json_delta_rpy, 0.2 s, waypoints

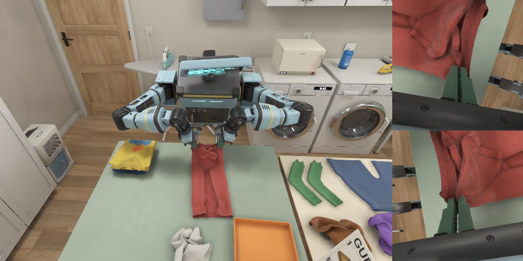R 406 -57 90, -13 34 -93, 99 9 -10, 5. L 394 73 89, -6 -35 -94, -99 -9 10, 3. Base. Camera 1254 19 869, -78 -6 -62, -7 100 -1

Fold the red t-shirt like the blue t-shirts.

{"right": {"position": {"x": 34.9, "y": 2.4, "z": 30.0}, "rotation": {"roll": 0.1, "pitch": 0.2, "yaw": 0.0}, "grip": 0.06}, "left": {"position": {"x": 34.9, "y": 2.4, "z": 30.0}, "rotation": {"roll": -0.1, "pitch": 0.3, "yaw": 0.0}, "grip": 0.05}, "base": {"forward": -0.1, "left": -0.1, "turn_left": 0.0}}
